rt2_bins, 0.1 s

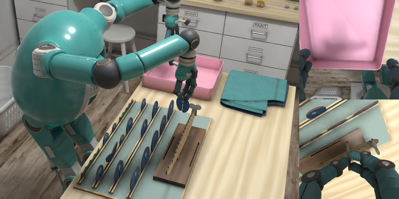R 551 -126 203, -1 5 -100, 41 91 4, 0, tips 0 -8 144, 12 7 146, -12 8 146. L 373 287 189, 1 0 -100, 0 -100 0, 126, tips 0 75 145, 12 -74 147, -12 -74 147. Base. Camera 830 -1384 1062, -25 78 -57, 94 33 4

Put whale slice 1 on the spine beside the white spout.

0 135 137 126 129 128 150 255 128 128 128 128 128 128 128 128 128 128 128 128 128 128 128 0 128 128 128 128 128 128 128 128 128 128 128 128
